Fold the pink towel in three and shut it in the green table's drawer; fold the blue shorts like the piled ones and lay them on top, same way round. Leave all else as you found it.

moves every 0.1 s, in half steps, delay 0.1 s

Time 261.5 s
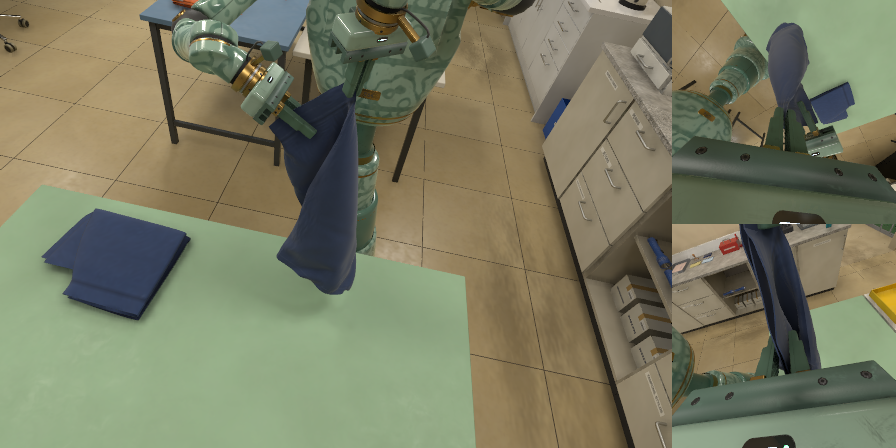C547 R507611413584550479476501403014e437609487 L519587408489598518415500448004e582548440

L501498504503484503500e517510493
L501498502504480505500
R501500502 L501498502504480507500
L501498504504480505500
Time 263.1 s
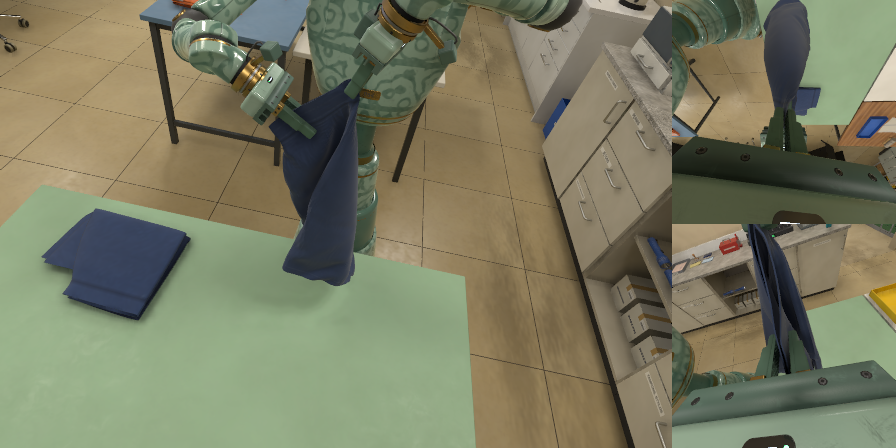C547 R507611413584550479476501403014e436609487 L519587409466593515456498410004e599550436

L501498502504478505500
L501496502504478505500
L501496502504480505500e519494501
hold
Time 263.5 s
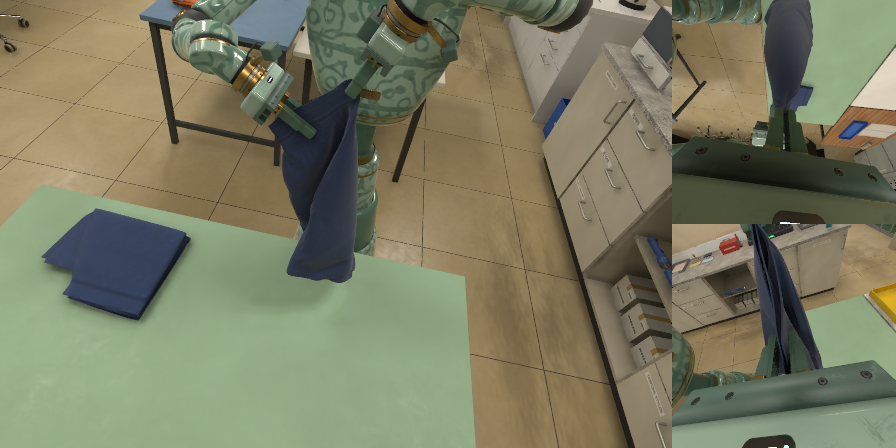C547 R507611413584550479476501403014e436609487 L519587409461591512471500404004e604550436

hold
hold
hold
L501498502
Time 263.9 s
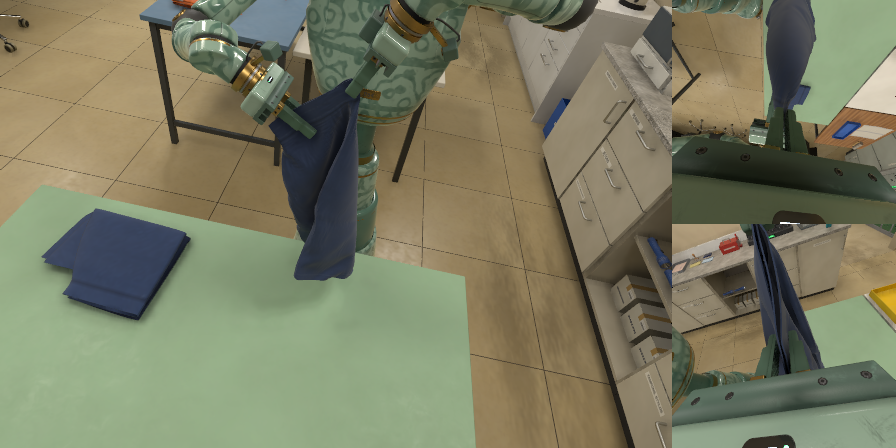C547 R507611413584550479476500403014e436609487 L519587409459591511475500403004e605549436

hold
hold
hold
hold
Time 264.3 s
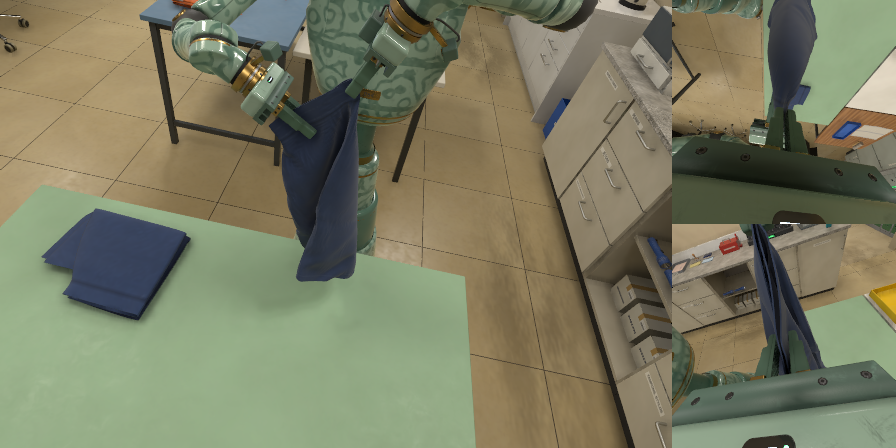C547 R507611413584550479476500403014e436609487 L519587409459591511475500403004e605550436

hold
hold
hold
hold
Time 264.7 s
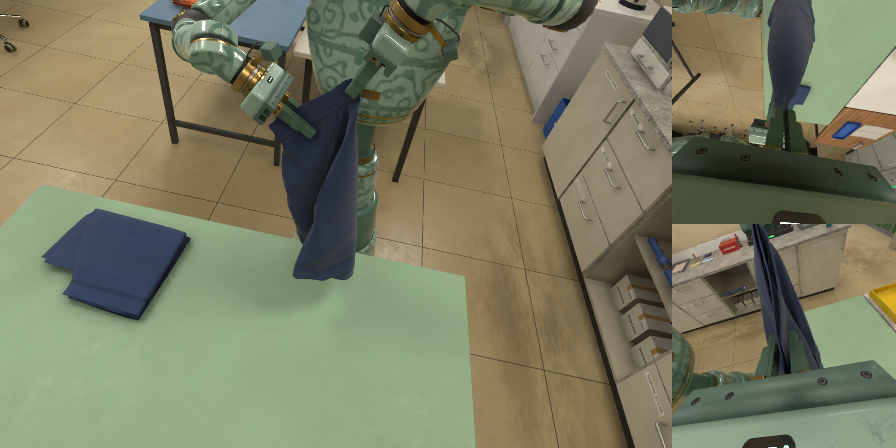C547 R507611413584550479476501403014e436609487 L519587409459591511475500403004e605550436

hold
hold
hold
hold
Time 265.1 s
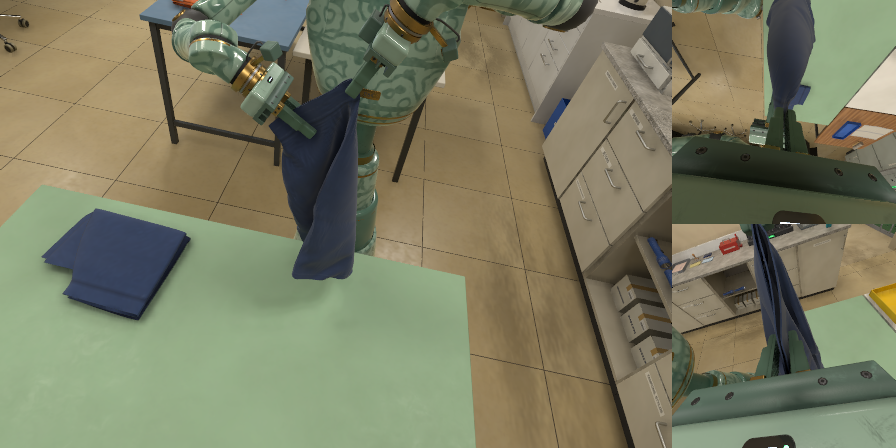C547 R507611413584550479476500403014e436609487 L519587409459591511475500403004e605550436

hold
hold
hold
hold
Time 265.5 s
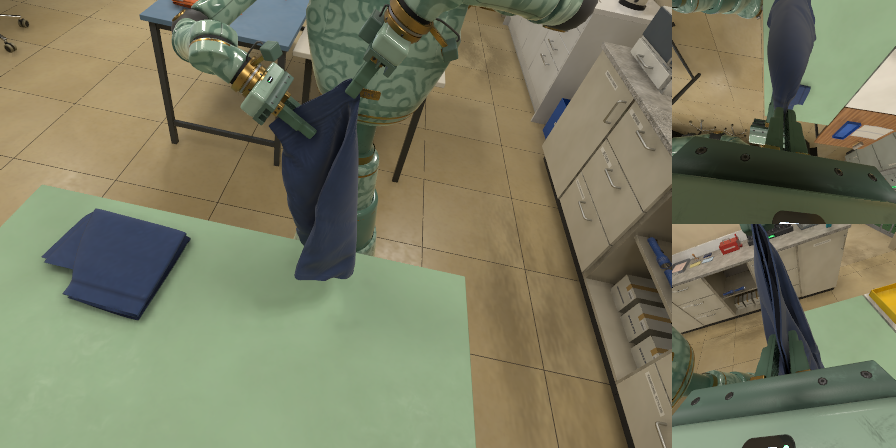C547 R507611413584550479476500403014e436609487 L519587409459591511475500403004e605550436

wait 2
R499500502
R497504503
R497508503
R496510501
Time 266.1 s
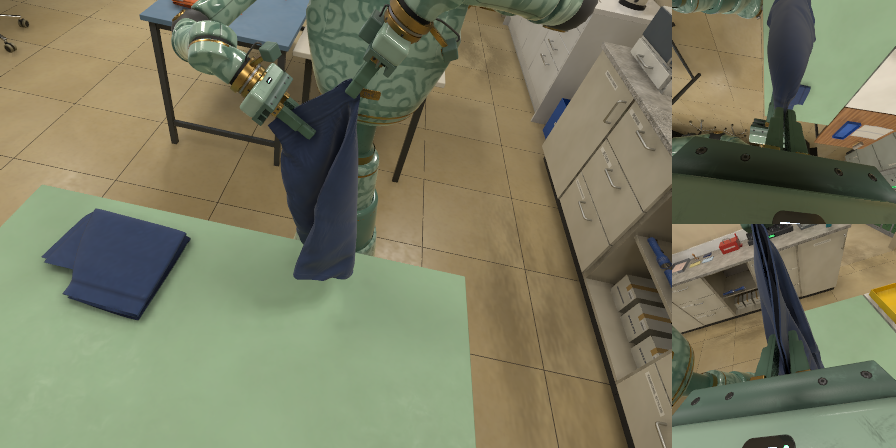C547 R507612413584550479476501403014e436609488 L519587409459591511475500403004e605550436

R494510502
R495510504
R497510503 L501498502500498500500
R497510503
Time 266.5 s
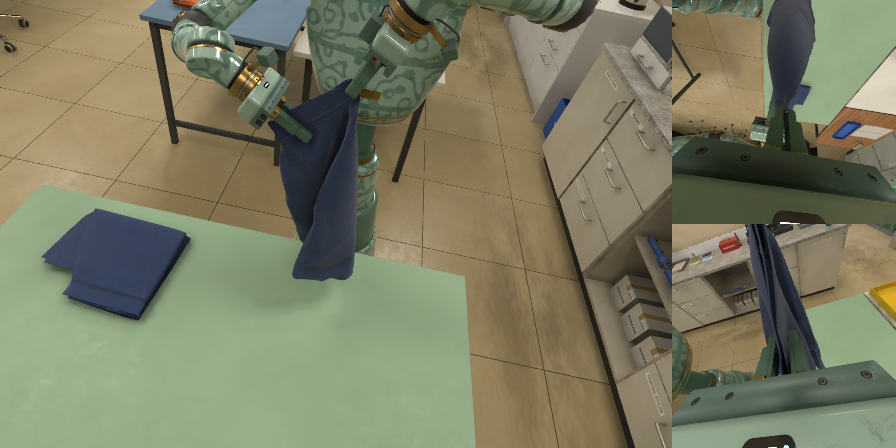C547 R505614413584550479476500403014e436610489 L519587409459591511475500403004e605550436

R495508504
R495508504
R496510501
R496510501
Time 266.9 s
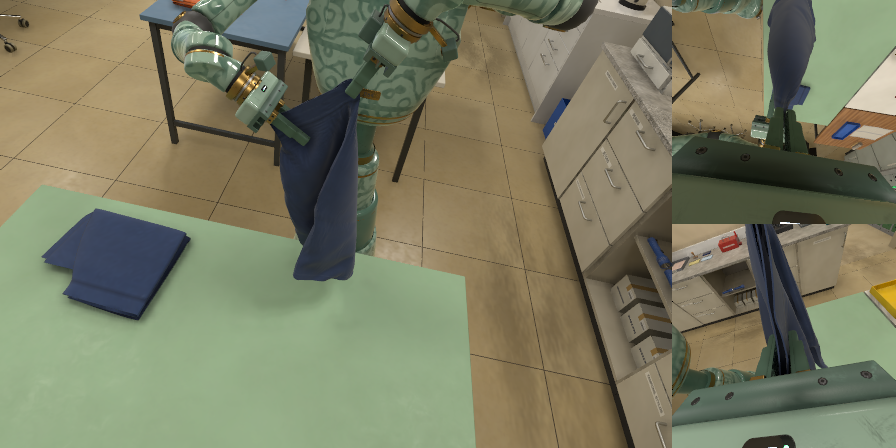C547 R504616414584550479476500403014e436610490 L519587410459591511475500403004e605549436

R497508503
R495508504
R495508504
R497506503
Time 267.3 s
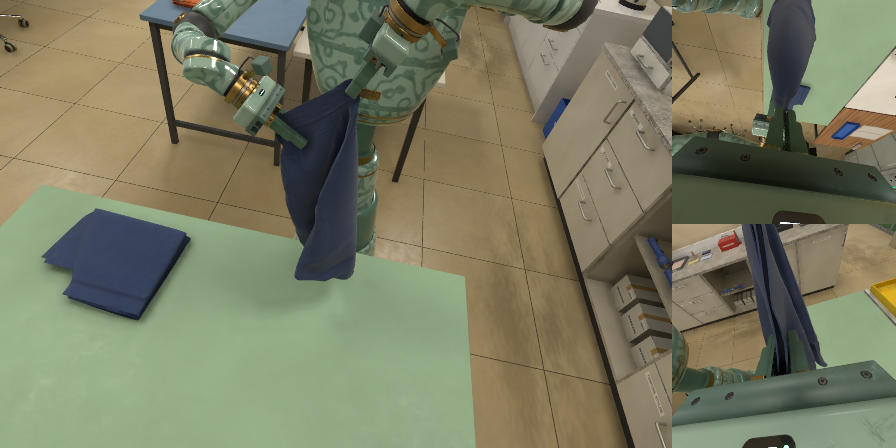C547 R503618414584550479476500403014e436611491 L519587410459591511476500403004e605549436

hold
hold
hold
hold
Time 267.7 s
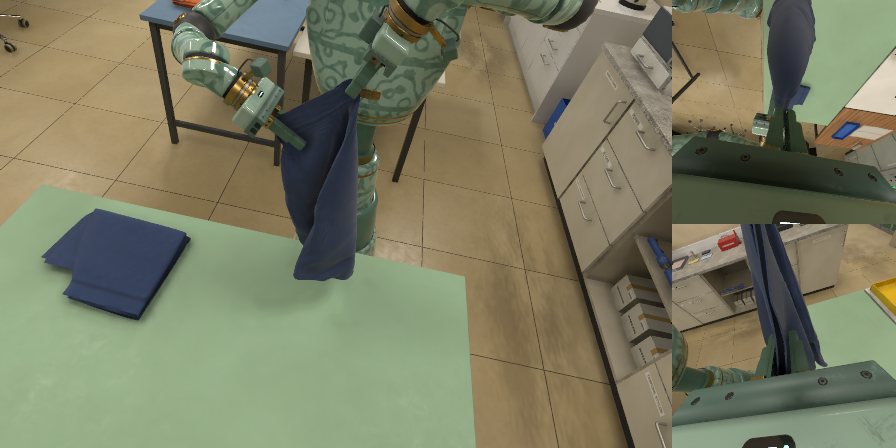C547 R503619414584550479476500403014e436612491 L519587410459591511476500403004e605549436

hold
R502500501
R506504500
R510506499
R510506499
R508506500
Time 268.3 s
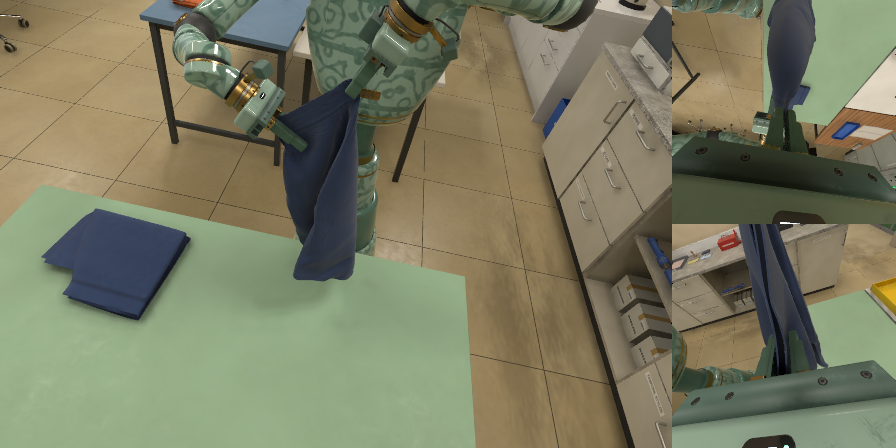C547 R504620414584550479476500403014e436612491 L519587410459591511476500403004e605549436

R508508500
R508508500
R508508500
R508506500
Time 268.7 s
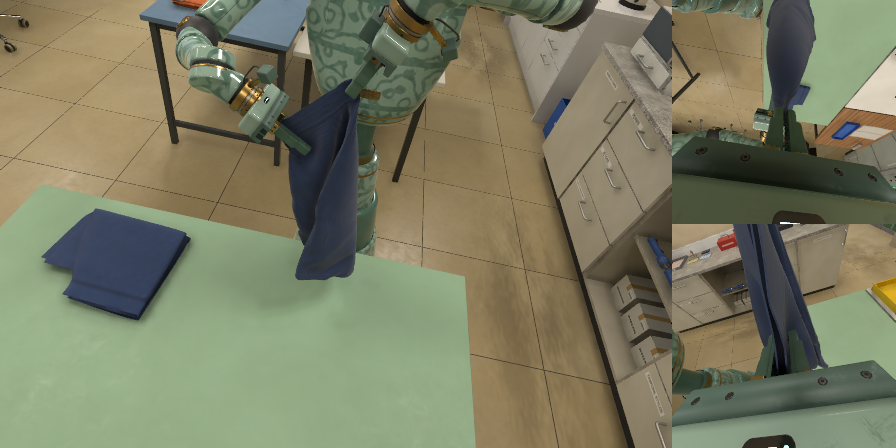C547 R506622413584550479476500403014e438613491 L519587410459591511476500403004e605549436

R510506499
R510508499
R508508500
hold
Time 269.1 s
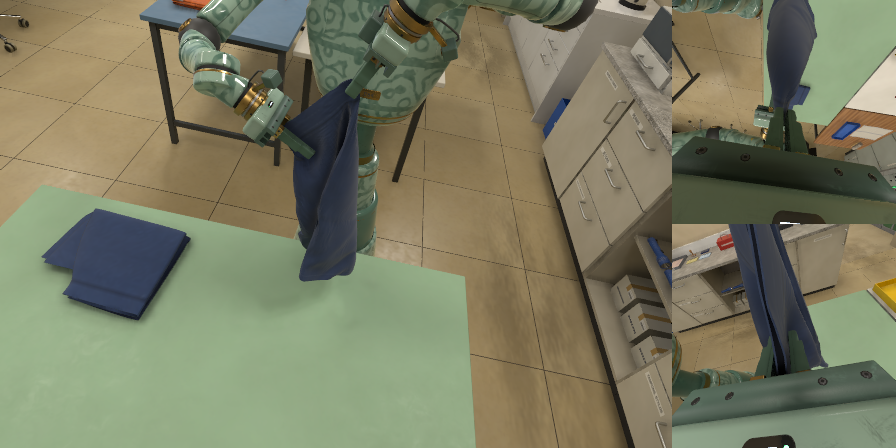C547 R508623413584550479476500403014e439614490 L519587410459591511476500403004e605549436

hold
hold
hold
hold
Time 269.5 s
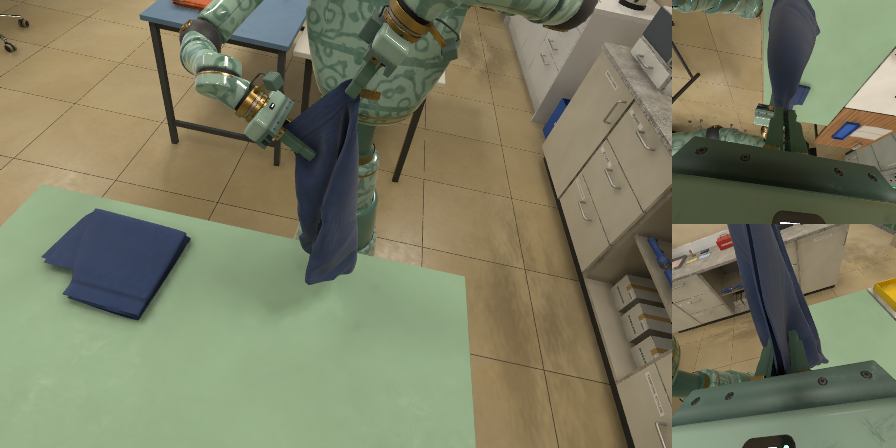C547 R508624412584550479476500403014e439614490 L519587410459591511475500403004e605549436

hold
hold
hold
hold
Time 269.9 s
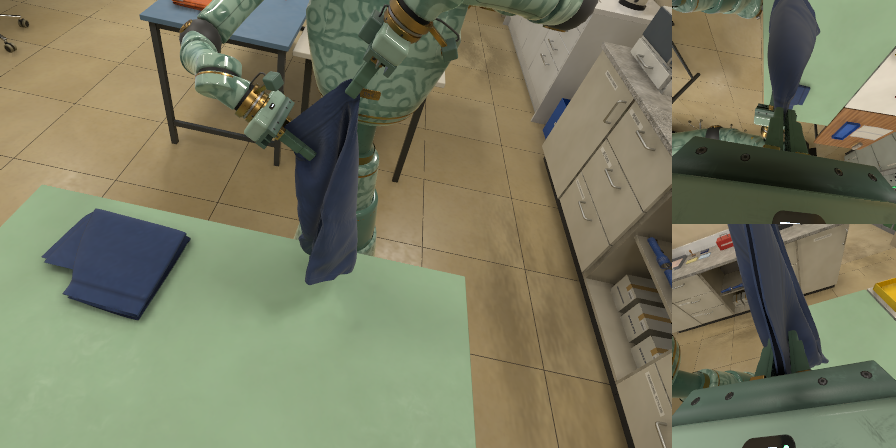C547 R508624412584550479476500403014e439614490 L519587410459591511475500403004e605549436

hold
hold
hold
hold
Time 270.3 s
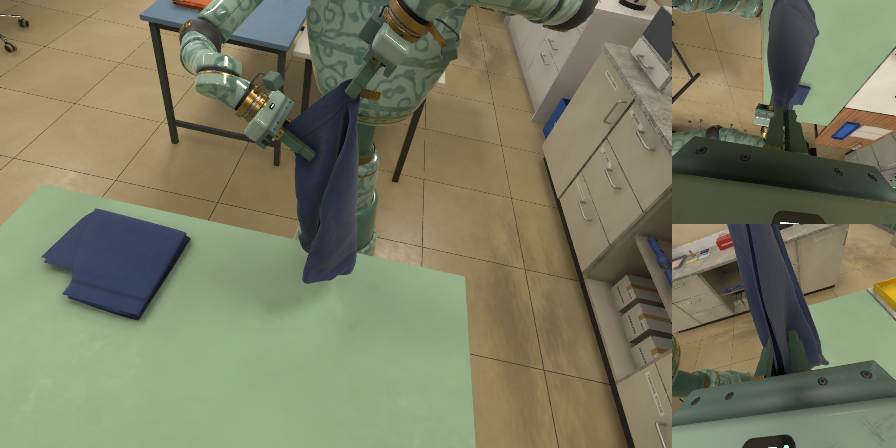C547 R508624412584550479476500403014e439614490 L519587410459591511475500403004e605549436

hold
R504500505500500500508
R506502507500500500514
R506502507
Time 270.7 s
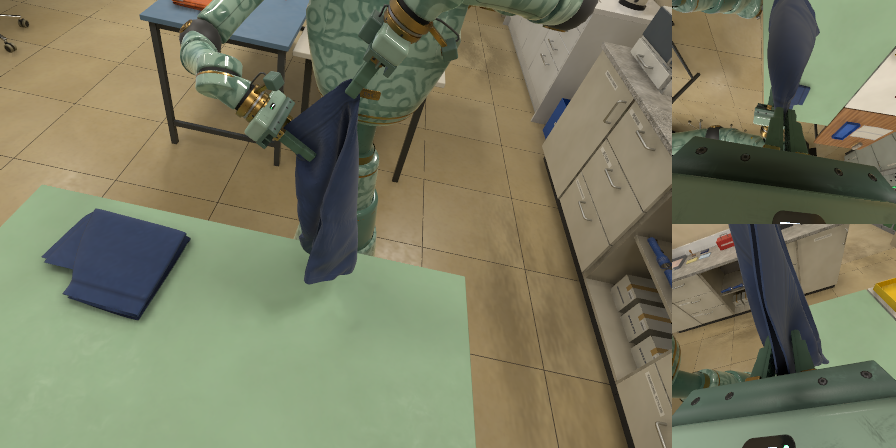C547 R508624413584550479476500403028e439614490 L519587410459591511475500403004e605549436

R507500508500500500506
R507500508
R506502507
hold
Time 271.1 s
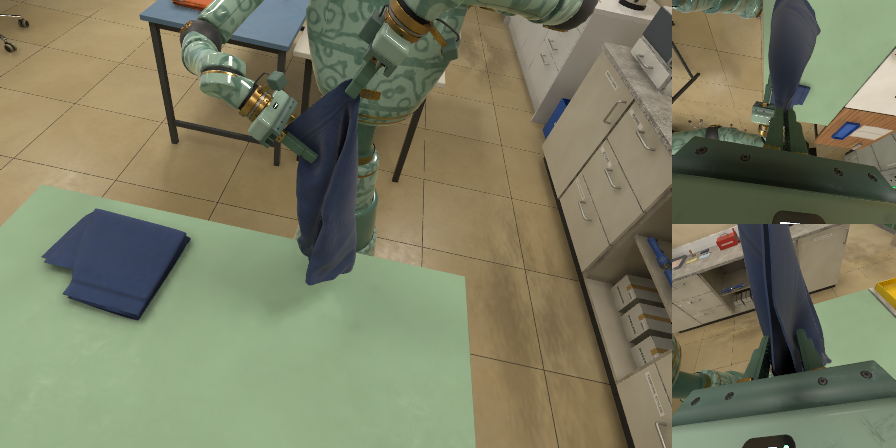C547 R510624414584550479476501403034e439615491 L519587410459591511476500403004e605549436

hold
R501498502
hold
hold
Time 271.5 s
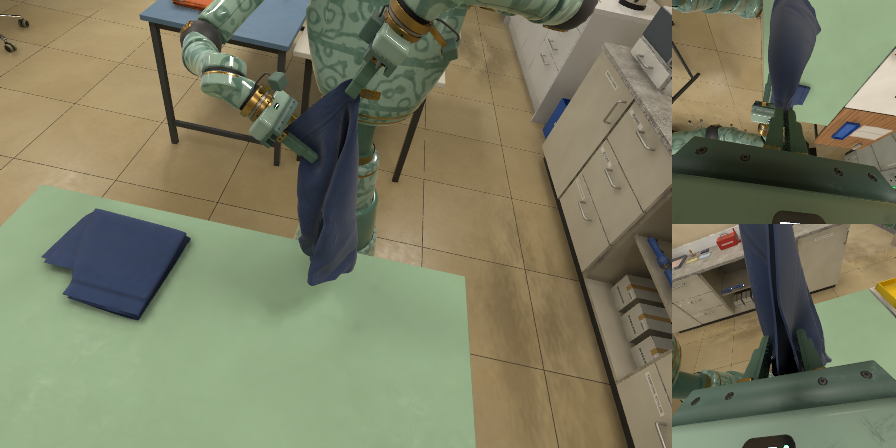C547 R510625414584550479476501403034e439615491 L519587410459591511476500403004e605549436

hold
hold
hold
hold
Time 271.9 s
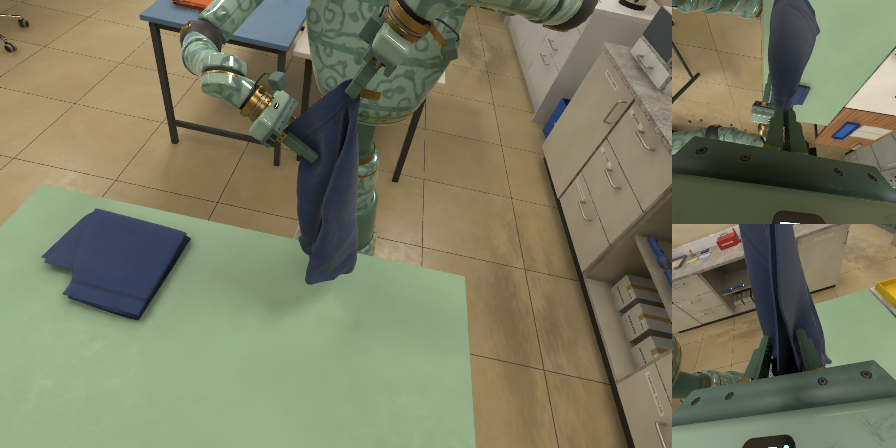C547 R510625414584550479476501403034e439615491 L519587410459591511476500403004e605549436

hold
hold
hold
hold
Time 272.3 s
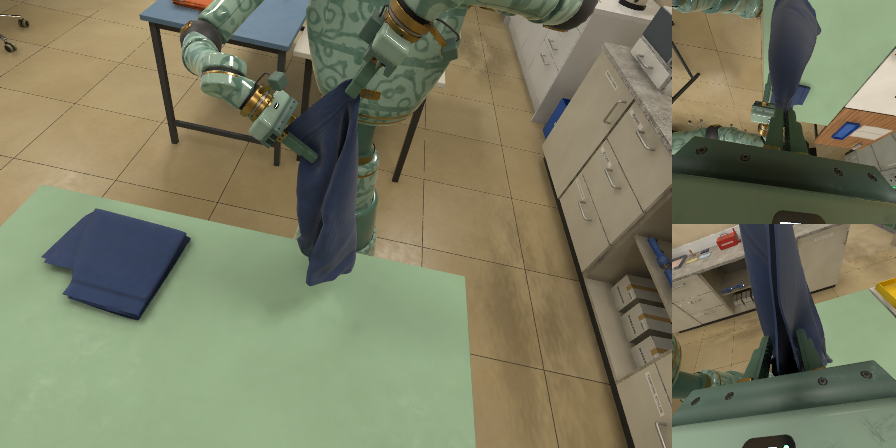C547 R510625414584550479476501403034e439615491 L519587410459591511476500403004e605549436

hold
hold
hold
hold
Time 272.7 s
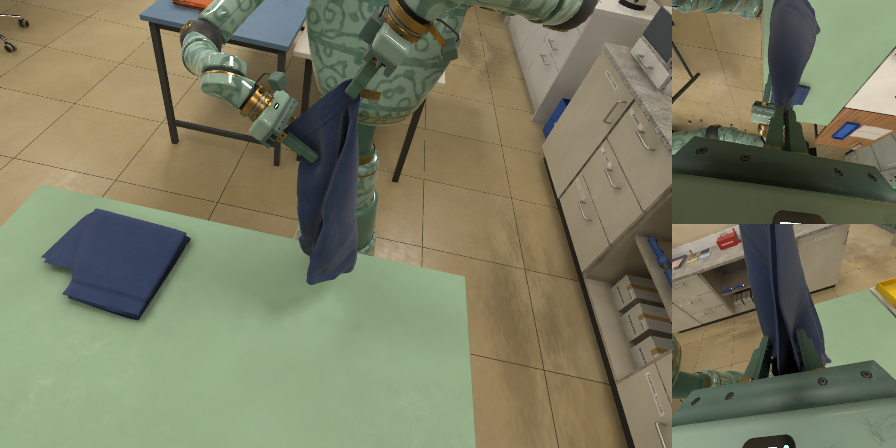C547 R510625414584550479476501403034e439615491 L519587410459591511476500403004e605549436

R500498500498500501508
R494494500496504501500
R487488500492508502510
R485486498492510502500
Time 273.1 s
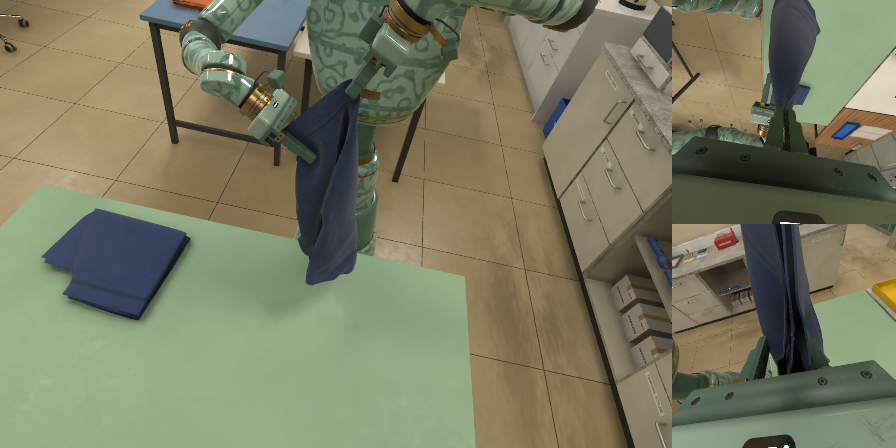C547 R509624414583550476474498404051e439615492 L519587409459591511475500403004e605549436

R485486498493510504509
R485486498493512504500
R485486498490512503503
R485488500488514503500e494510523
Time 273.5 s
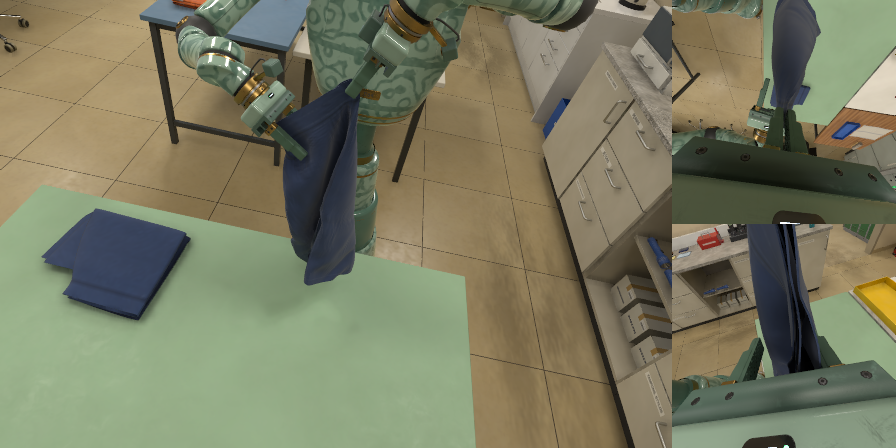C547 R506621414580551467466492406063e436615495 L519587410459591511476500403004e605549436

R485490500487516504504
R485490500485518505500
R485488500485518506503
R486488502485518506500
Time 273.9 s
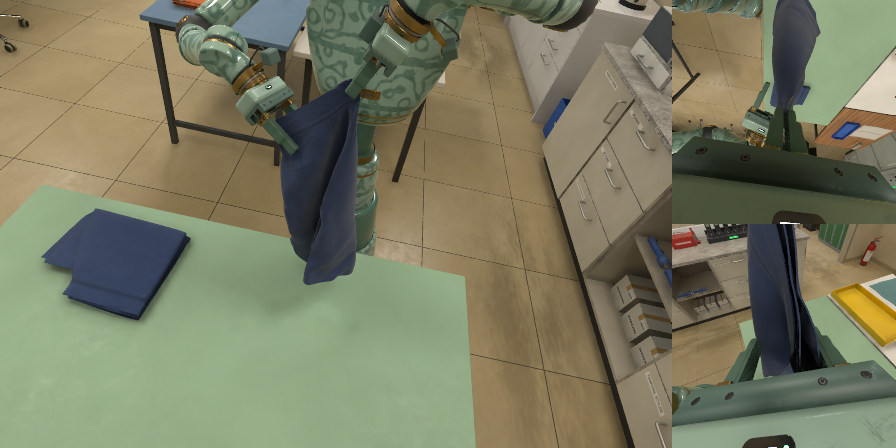C547 R502619413573549452455481412070e434617500 L519587410459591511476500403004e605549436

R486490502487518504504
R486490502487518504500
R485488500485520506503
R485488500485520506500
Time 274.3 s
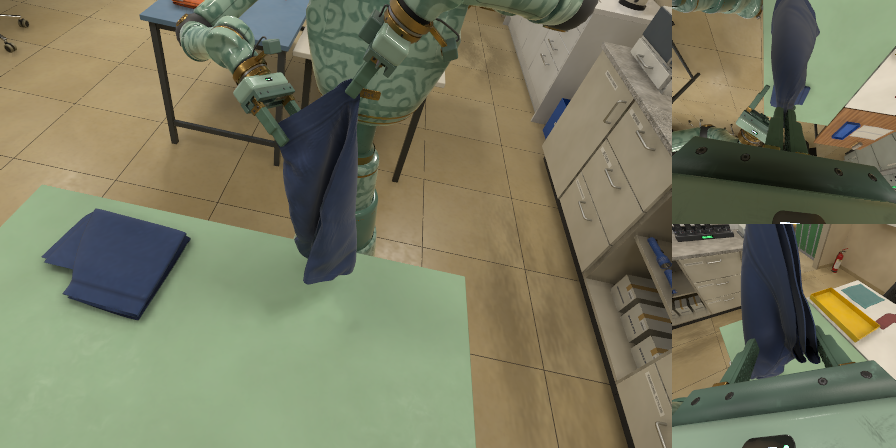C547 R499616414564546438445471422077e433618506 L519587410459591511476500403004e605549436

R485490500485518505504
R485490500485518505500
R485490500487518504504
R486488502487518506500
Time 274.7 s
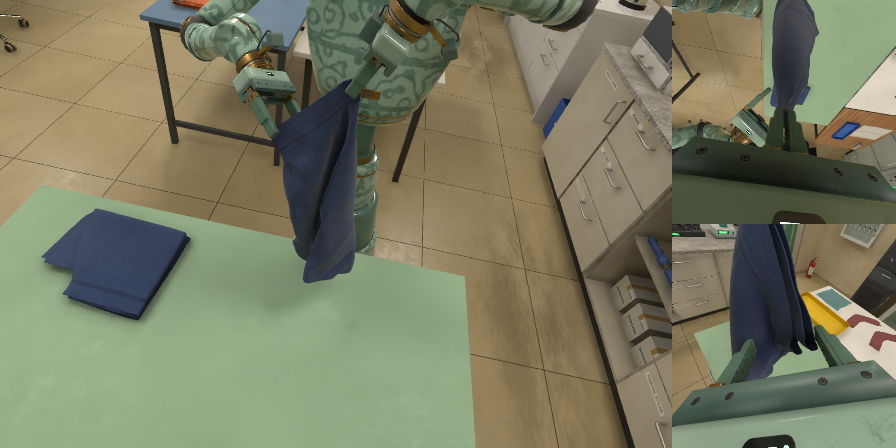C547 R496614413552540425436460434085e434622511 L519587410459591511476500403004e605549436

R488490501487518506500
R492494500490512503500
hold
hold
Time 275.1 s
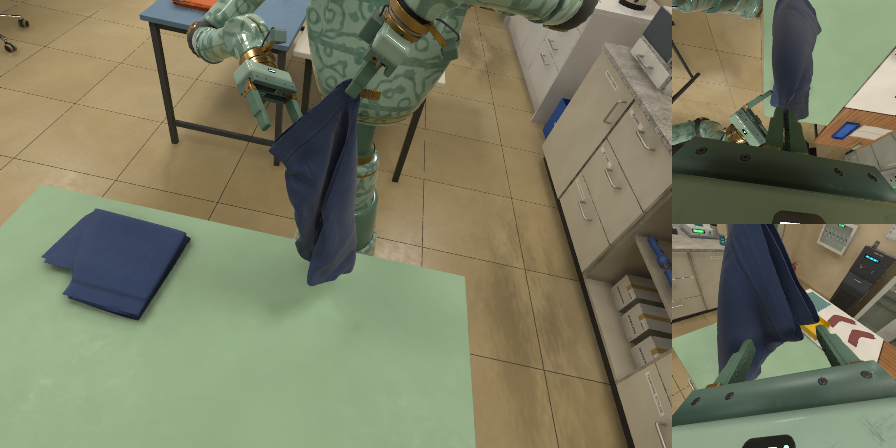C547 R494613414543536417431454444085e437625514 L519587410459591511476500403004e605549436

hold
hold
hold
hold
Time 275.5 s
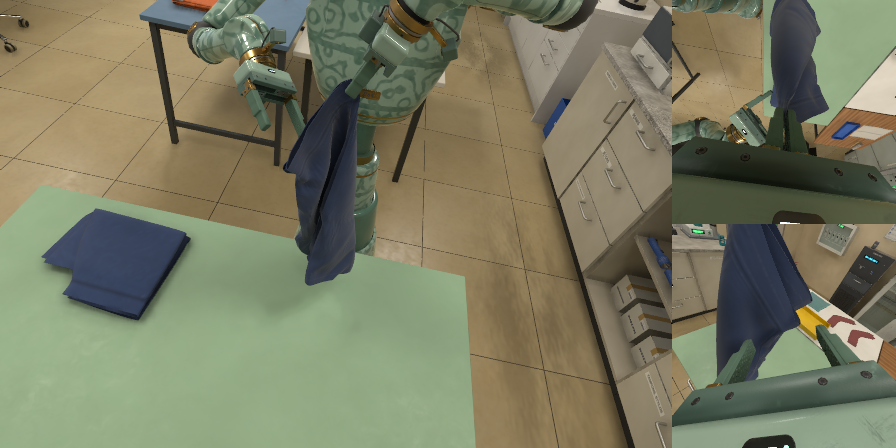C547 R494613413543536417431454444085e437626514 L519587410459591511476500403004e605549436

R501498502
hold
hold
hold
